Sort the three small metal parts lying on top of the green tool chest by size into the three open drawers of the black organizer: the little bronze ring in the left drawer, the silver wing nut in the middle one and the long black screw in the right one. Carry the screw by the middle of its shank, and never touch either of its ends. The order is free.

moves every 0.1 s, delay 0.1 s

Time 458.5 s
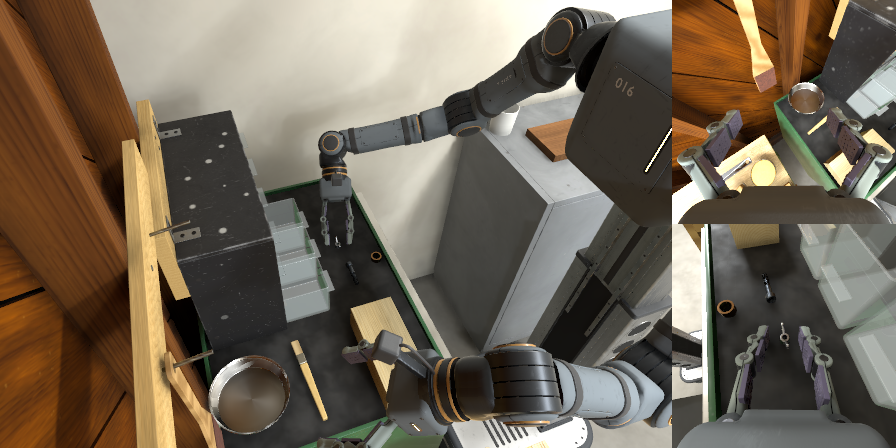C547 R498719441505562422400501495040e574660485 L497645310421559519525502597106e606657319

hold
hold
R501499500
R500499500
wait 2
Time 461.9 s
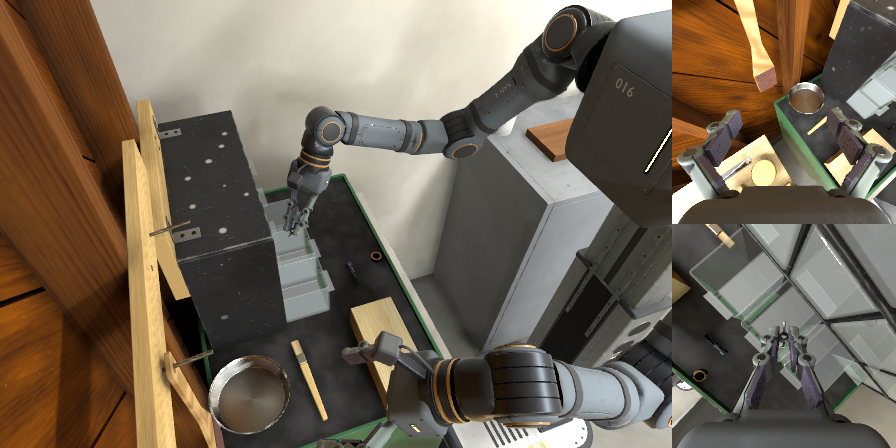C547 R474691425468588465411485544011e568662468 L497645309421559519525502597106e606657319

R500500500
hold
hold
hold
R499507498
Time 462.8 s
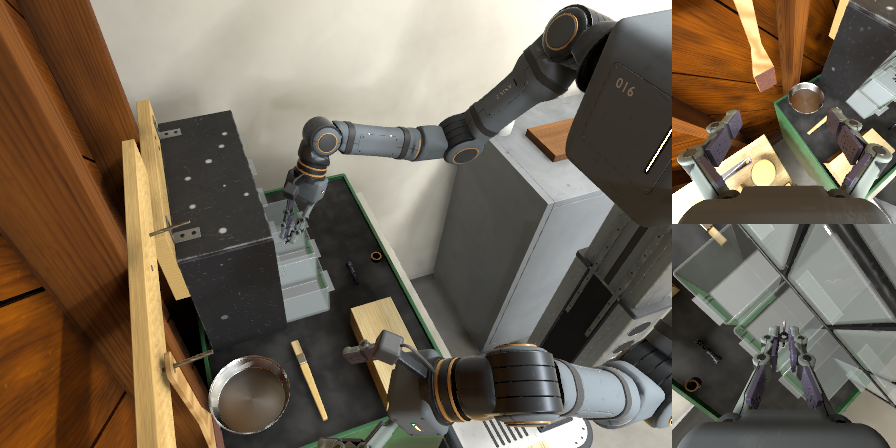C547 R472697423468588466412485544011e568663464 L497645310421559519525502597106e606657319

R489541485
R491536487
R493530489
R495522492
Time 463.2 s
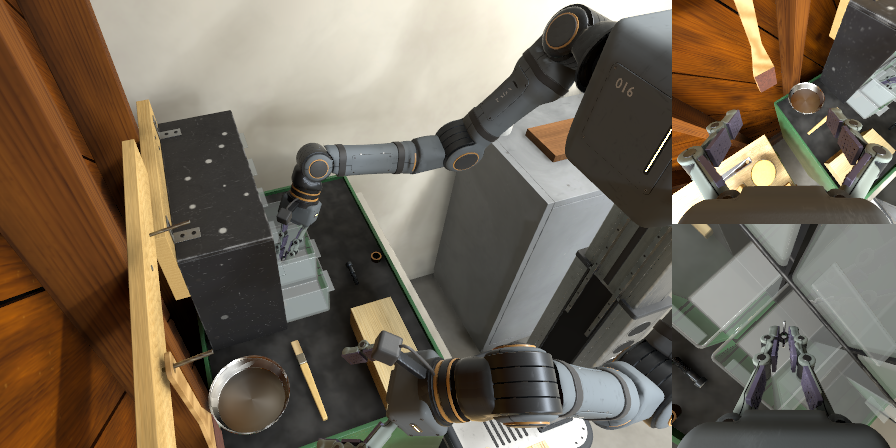C547 R468709419468588466412485544011e566662458 L497645309421559519525502597106e606657319

R497516495500501501510
hold
R500504499
hold
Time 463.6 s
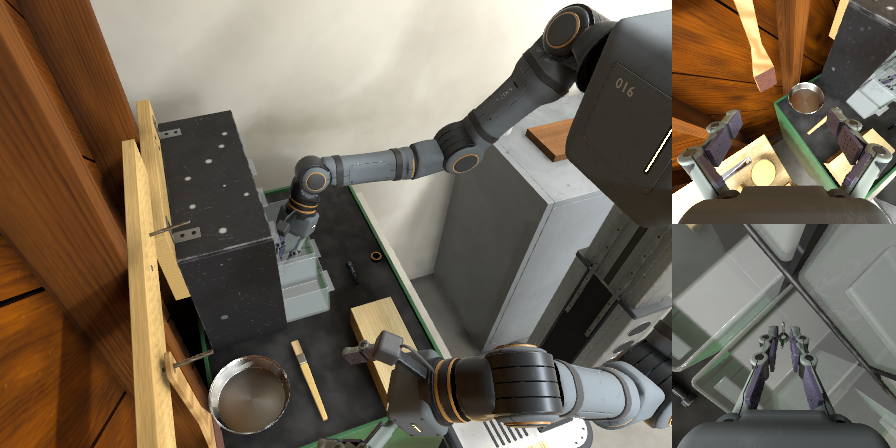C547 R467715417467588466412484545020e565662455 L497645309421559519525502597106e606657319

hold
hold
hold
R503491503
R506482506
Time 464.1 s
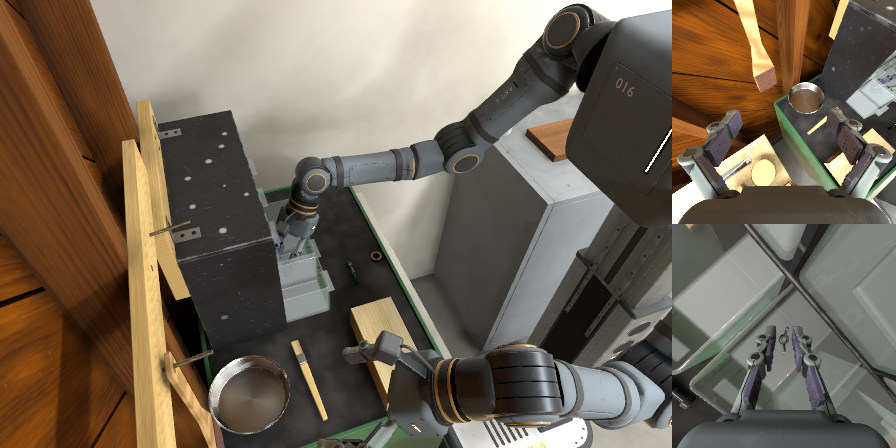C547 R467715417467588466412484545022e565662455 L497645309421559519525502597106e606657319

R510468511
R514457515
R516448519
R517444520500499499500
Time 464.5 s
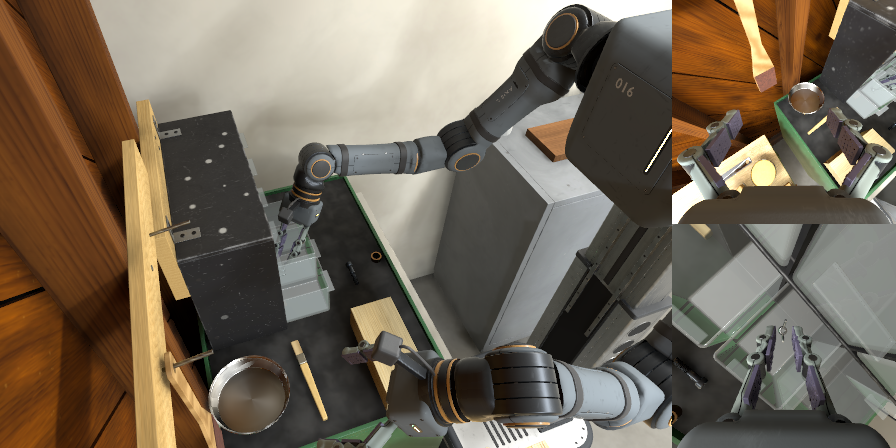C547 R469706420466588466412484545022e567663458 L497645309421559519526502597106e606657319

R519451518497494499500
R522462513494488498500
R532477507491482497500
R541487502489478497510
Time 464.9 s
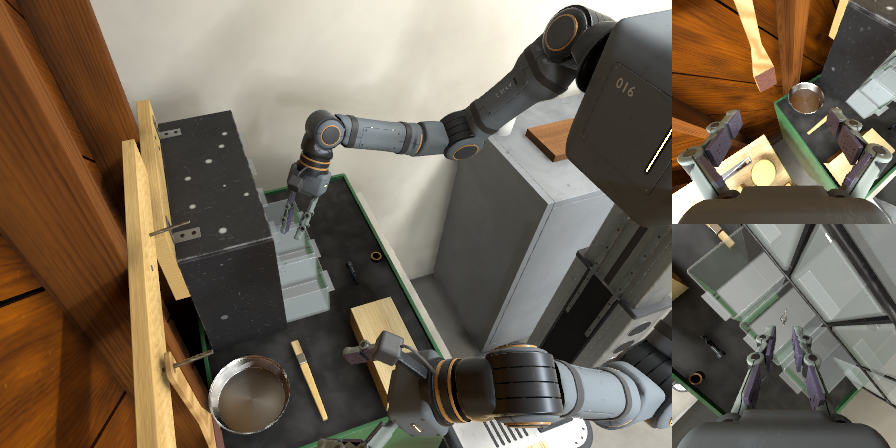C547 R475691425469587462409486540022e568663467 L497645309421559519526502597106e606657319

R548496498489476496500
R551504496490475495500
R548515493490474494500
R543527491490474494500
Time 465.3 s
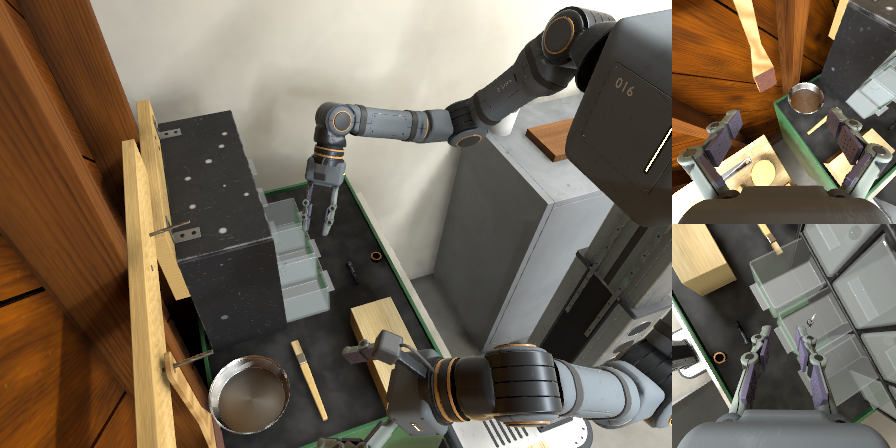C547 R488690425484583447402492518032e573662478 L497645310421559519526502597106e606657319

R537538489489475494500
R532545489488477494500
R528545489487482495500
R526540491486487496500
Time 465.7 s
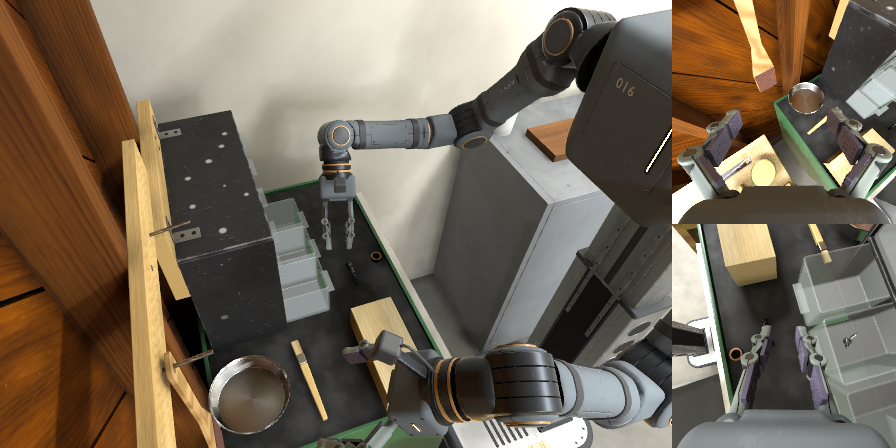C547 R500702421504577436400499492032e576664478 L497645309421559519525502597106e606657319

R522530494488492498500
R517521497491495499500
R511512499
hold
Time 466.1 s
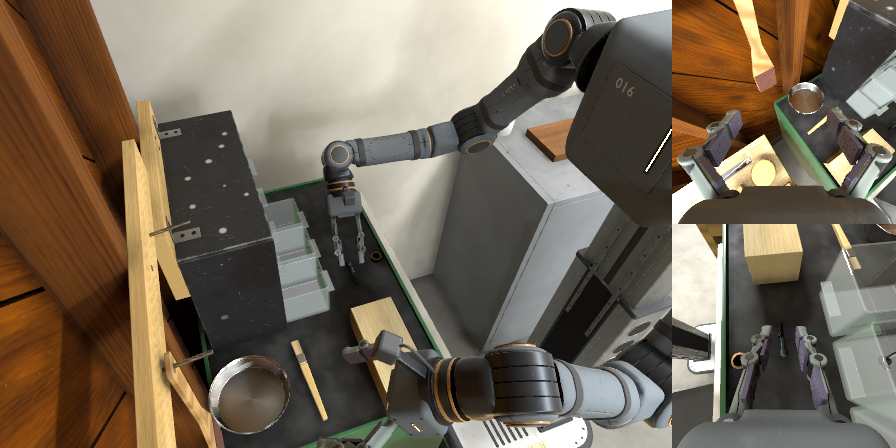C547 R506712420513568428402500483032e578666477 L497645310421559519526502597106e606657319

hold
hold
hold
hold
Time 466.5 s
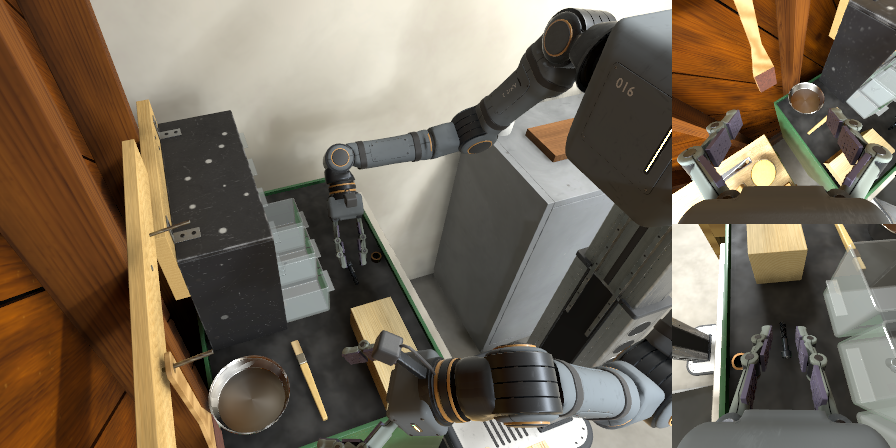C547 R507713419514567427402500482032e579666476 L497645309421559519525502597106e606657319

R501503499500498500500
R501508497500496500500
R501513495500495500500
R501516494500495500500
R501514495
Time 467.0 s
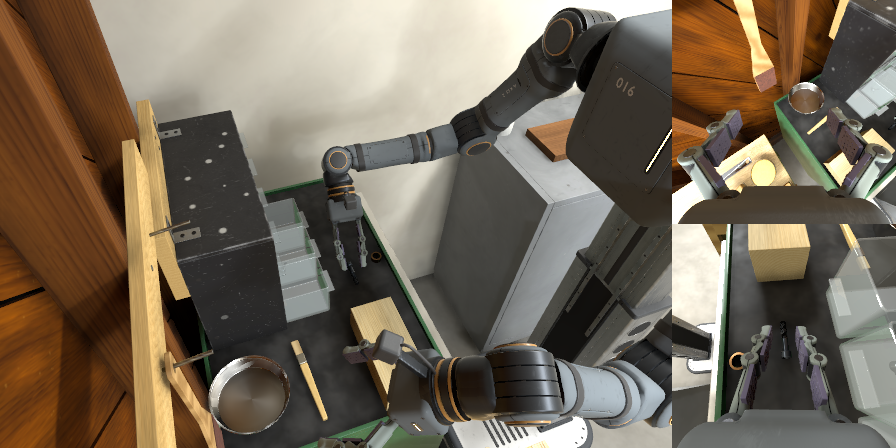C547 R507715419516567427402500479032e577666474 L497645310421559519525502597106e606657319

R502511496
R502506498
hold
hold
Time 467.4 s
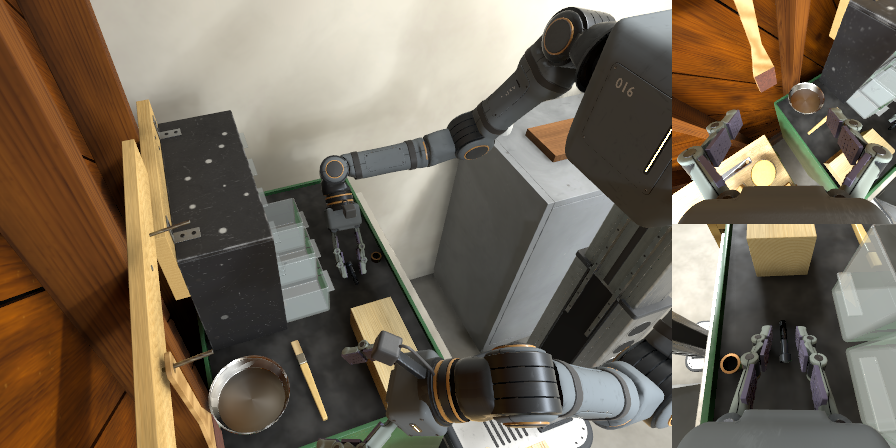C547 R507719417518567428403500476032e576666471 L497645309421559519525502597106e606657319

hold
hold
R501499500500500500468
hold
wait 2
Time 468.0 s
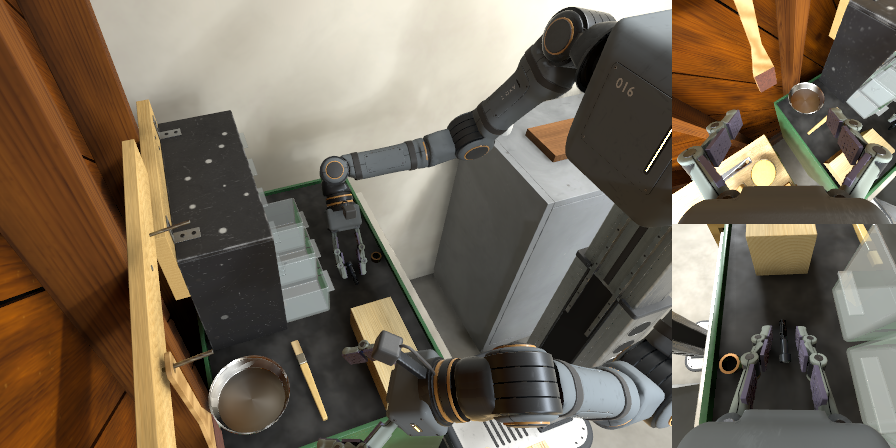C547 R507719417518567428403500476031e576666471 L497645309421559519525502597106e606657319

hold
hold
hold
hold
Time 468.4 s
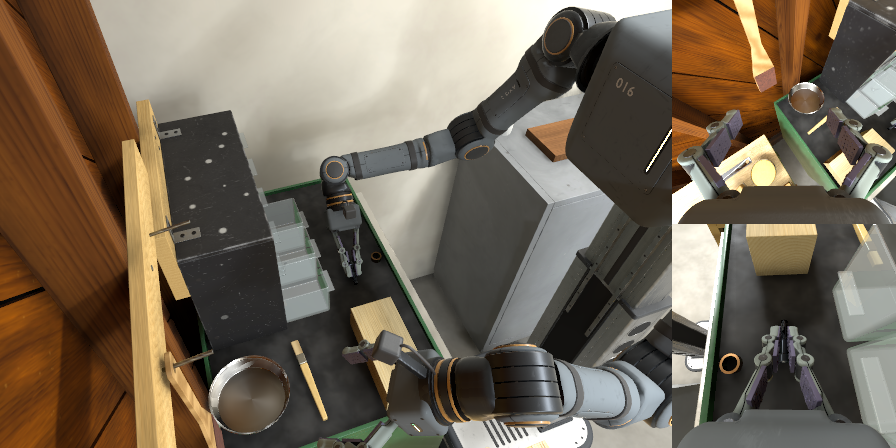C547 R507719417518567428403500476009e576666471 L497645310421559519525502597106e606657319

R501495500
R502488500
R496478505503502501500
R486469513506505501500
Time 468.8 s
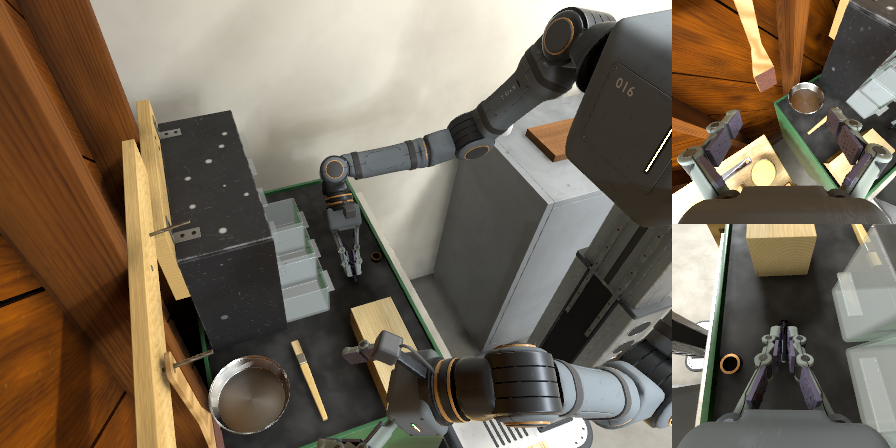C547 R507719417518567428403500476008e576666471 L497645309421559519525502597106e606657319

R475461524509508501500
R467456534510510501500
R463453542510513502500
R461452546510516502500
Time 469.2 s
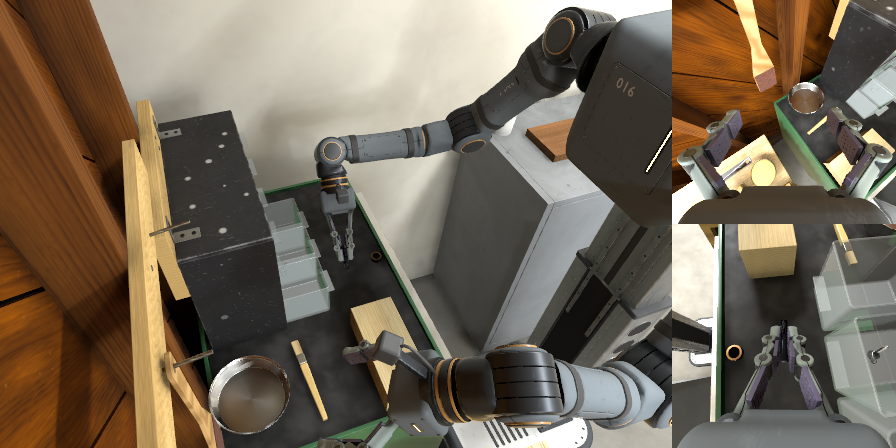C547 R500708423512573432402501483008e574663476 L497645309421559519526502597106e606657319

R463453546510519503500
R465458543509522503500
R467465537509523504500
R466474531509524505500
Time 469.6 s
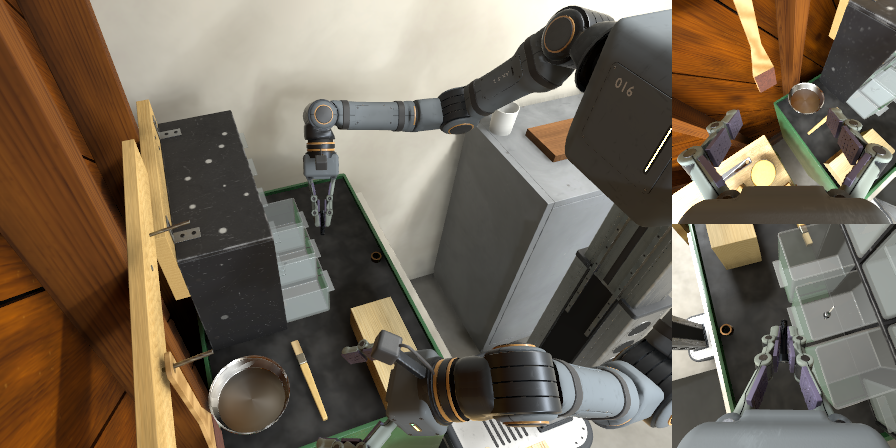C547 R488694437499580440400499501008e569657485 L497645310421559519526502597106e606657319

R465484525509524507500
R462493519509524508500
R463499515508522508500
R466503511507519507500
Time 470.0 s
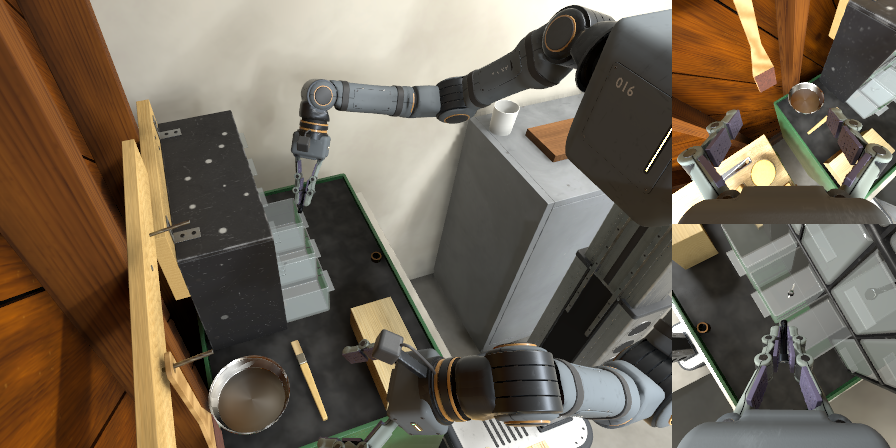C547 R477688446480584450404493526008e568654489 L497645310421559519525502597106e606657319

R473504508506515506500
R482504506504511504500
R489503504503507503500
hold
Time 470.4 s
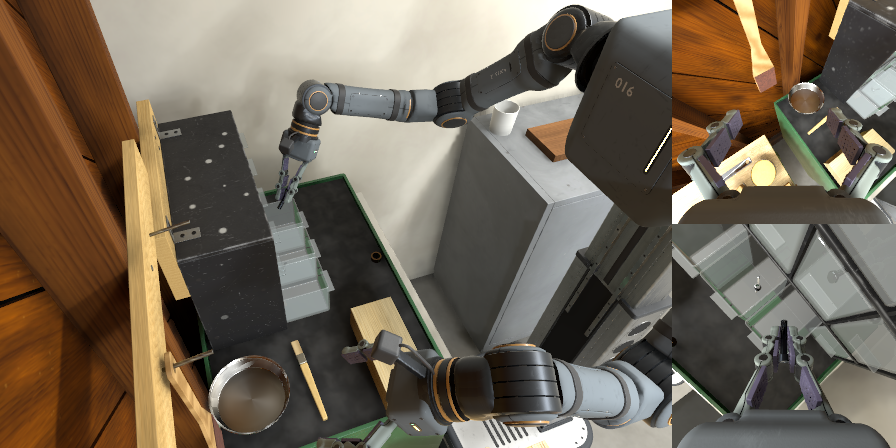C547 R467689449467586461411485542008e566654485 L497645310421559519525502597106e606657319

R499500500501502501500
hold
hold
hold
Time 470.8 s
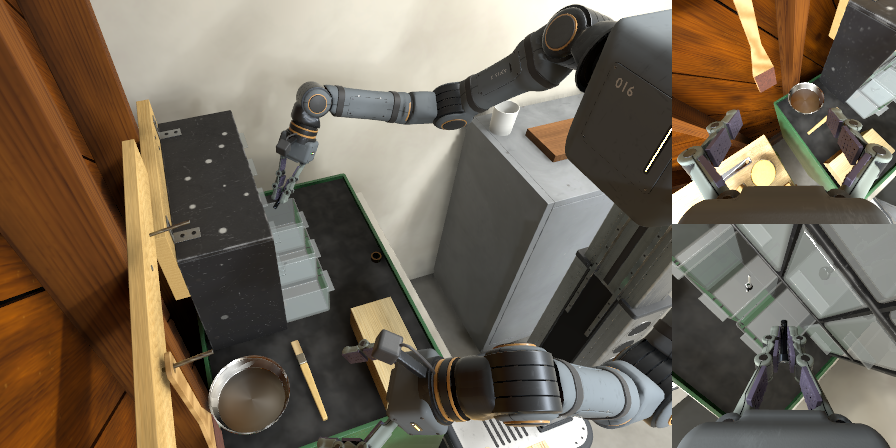C547 R466690449464586463412483545008e566655484 L497645310421559519525502597106e606657319

R500506497
R497515494
R493528489
R490537485
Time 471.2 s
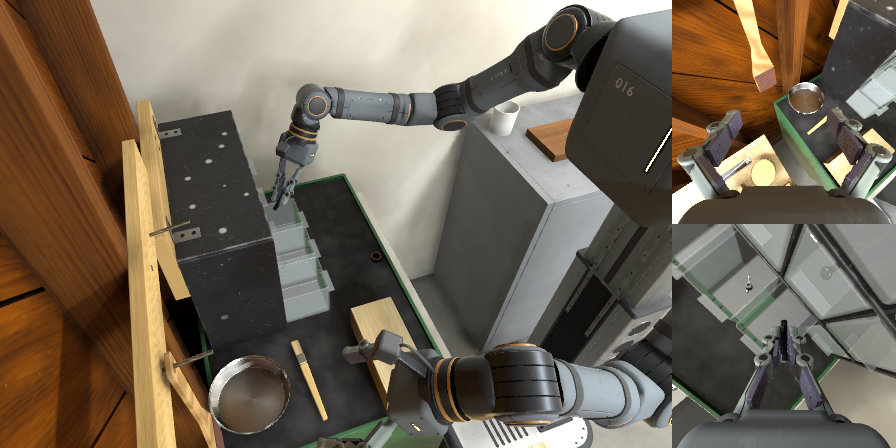C547 R465692449464586463412483545008e565655483 L497645310421559519525502597106e606657319

R488541483
R488541482
R490536484
R492530487
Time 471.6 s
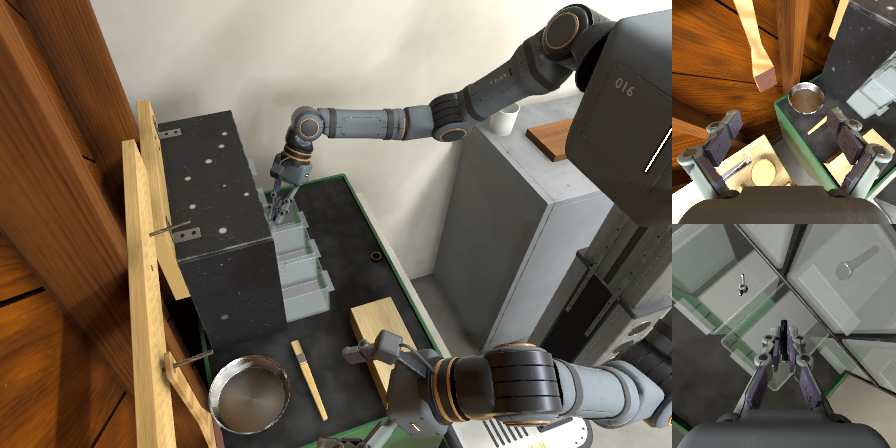C547 R461704444465586463412483545008e563657475 L497645310421559519525502597106e606657319

R494522491
R497515494
R499509496
R500504498500500501515
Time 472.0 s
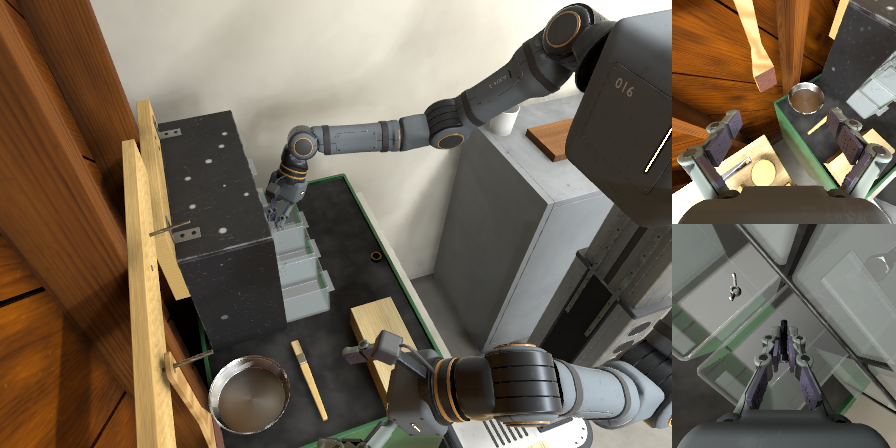C547 R459712441464586463412483545008e560656469 L497645310421559519525502597106e606657319

hold
hold
hold
hold
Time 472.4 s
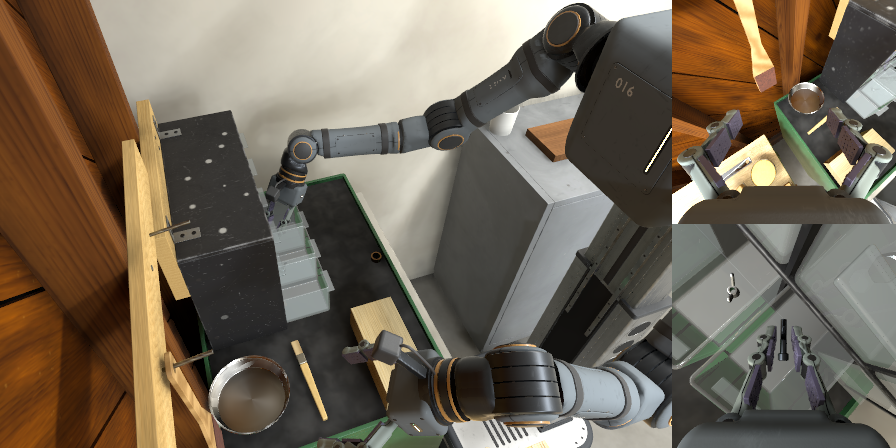C547 R458714440464586463412482545024e560656468 L497645310421559519525502597106e606657319

hold
R503492502
R506485505
R510473510
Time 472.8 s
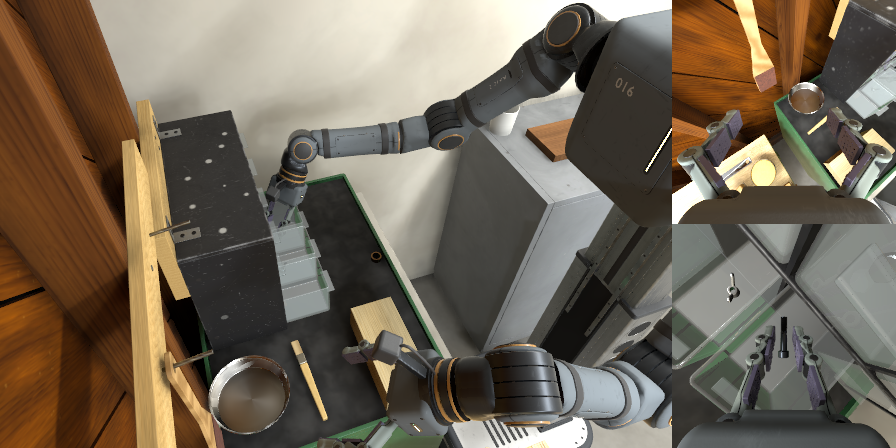C547 R458714440464586463412482545023e560656468 L497645310421559519525502597106e606657319

R513463515
R516454518
R518449520
R520449519499502501500
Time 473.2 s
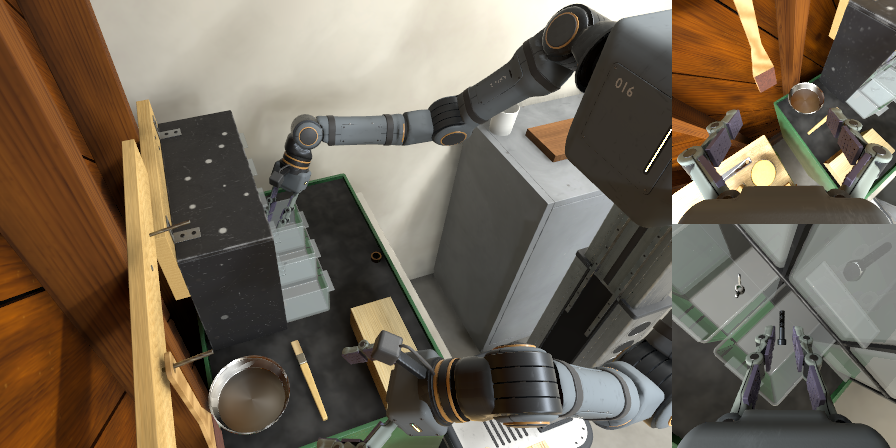C547 R461704444463585463413482545023e564657475 L497645310421559519526502597106e606657319

R525454515497504502500
R537470503495507503500
R550488490493509504514
R560506479492510503500
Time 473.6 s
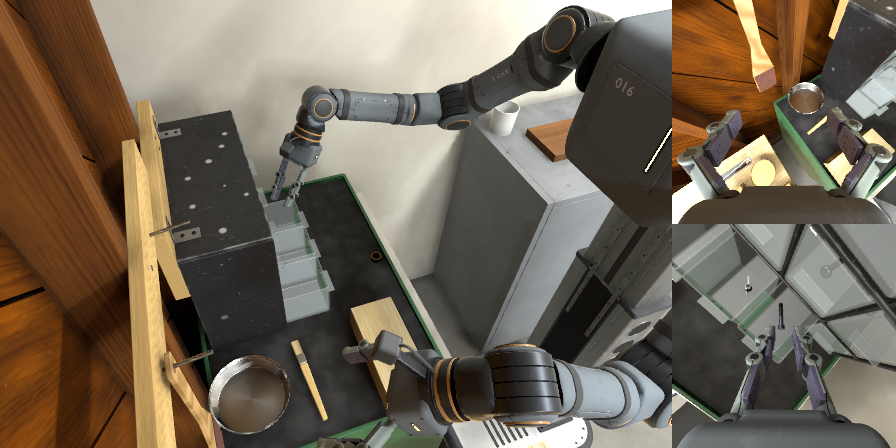C547 R468690449460584463415481549023e570656487 L497645310421559519526502597106e606657319

R564517472491509502500
R564525470491509500500
R562530469491509499500
R561532471491509497500
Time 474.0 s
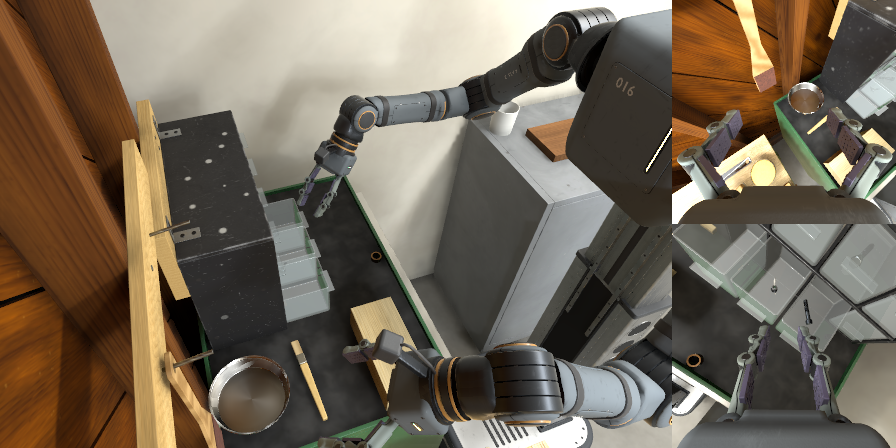C547 R486694442453580462421482559037e586658498 L497645310421559519526502597106e606657319

R561533474491509497500
R560531478491509496500
R558529481491510496500
R552524484492509496500
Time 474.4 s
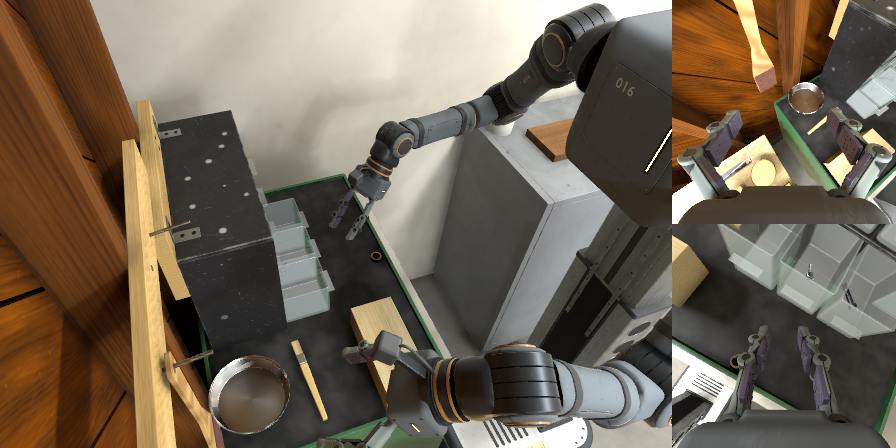C547 R504704434451577459427490568037e603662498 L497645310421559519526502597106e606657319

R544520487493508497500
R532514491495505498500
R523510494496504498500
R513506497
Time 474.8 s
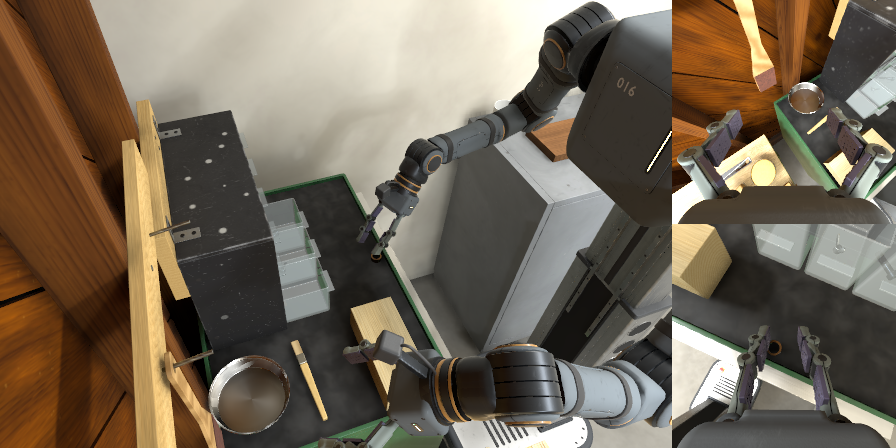C547 R519711430450575458434498575037e618664494 L497645310421559519526502597106e606657319

hold
hold
R502499500
hold
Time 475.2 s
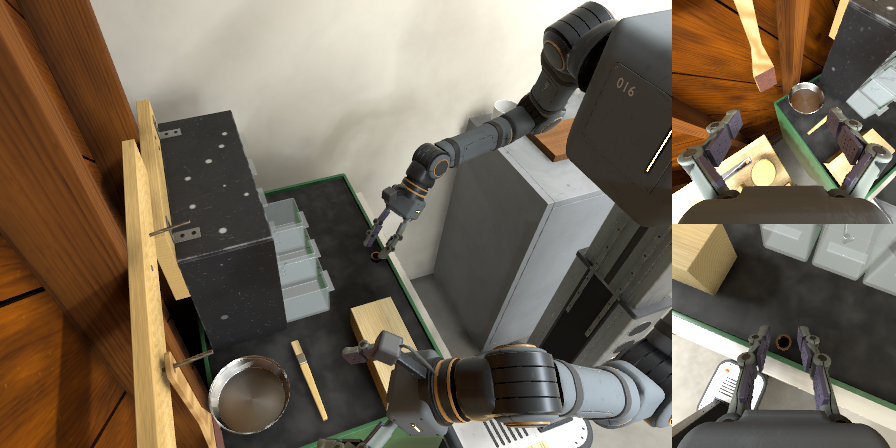C547 R522713429450575457435500576037e621664493 L497645310421559519525502597106e606657319

hold
R501504500
R501510500
R501515500
R502516500
R502514500
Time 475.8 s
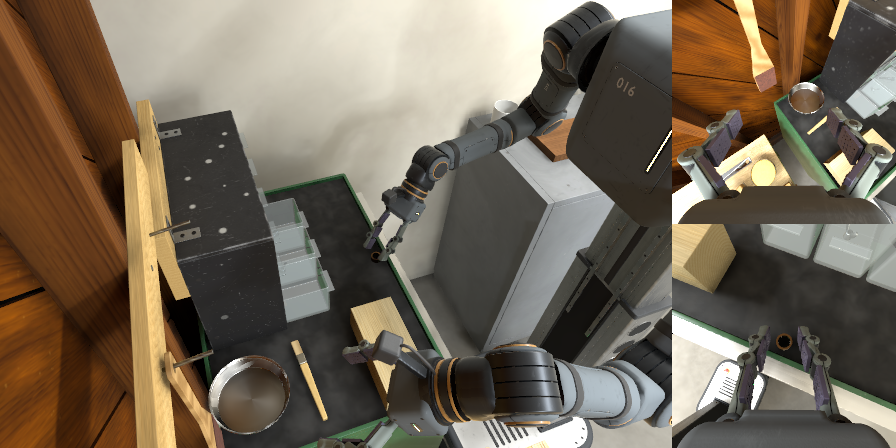C547 R522715429450575457435500576037e622665491 L497645310421559519525502597106e606657319

R501510501
R501506501
hold
hold
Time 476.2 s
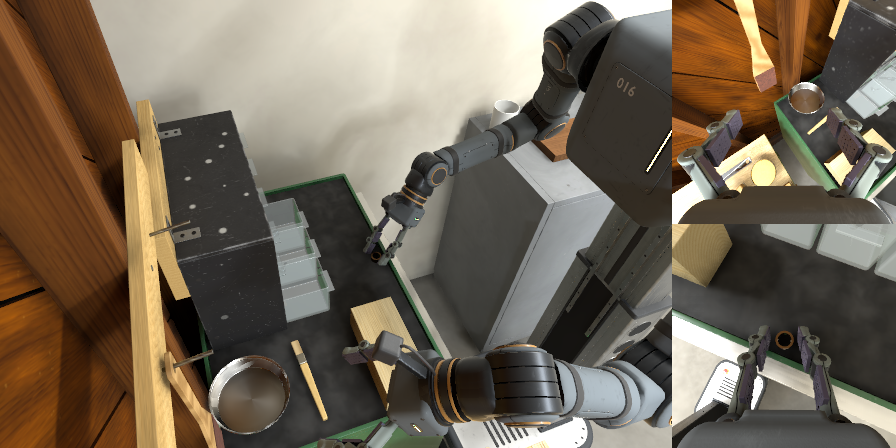C547 R522719429450575457435500576037e623666489 L497645309421559519525502597106e606657319

hold
hold
R501499500500500500463
hold
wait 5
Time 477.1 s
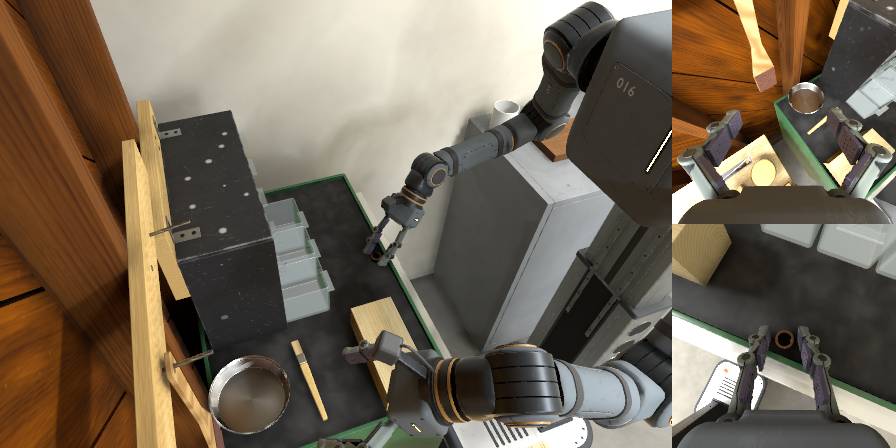C547 R522719429450575457435500576037e623666489 L497645309421559519525502597106e606657319

hold
hold
hold
hold
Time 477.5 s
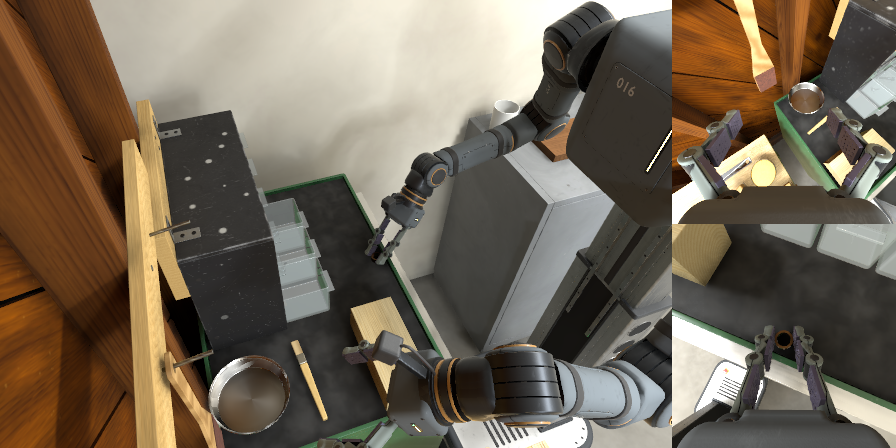C547 R522719429450575457435500576024e623666489 L497645309421559519525502597106e606657319

hold
R501496500
R501489501
R496483496502498502500
R485479489505495504500
